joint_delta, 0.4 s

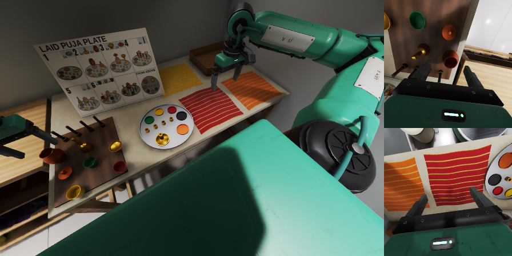R joints 102 81 -90 125 -82 98 -135, 430 -398 907, 0 0 -100, 0 100 0, 110. L joints 92 60 -87 113 -87 94 -128, 528 305 871, 0 0 -100, 1 100 0, 84. Torso joints 483. Base. Head -32 57. Camera 113 -37 1261, 46 -29 -84, -53 -85 0

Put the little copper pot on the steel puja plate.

R501500501500501501500500 L458509458495451436490503 T499 B500500500
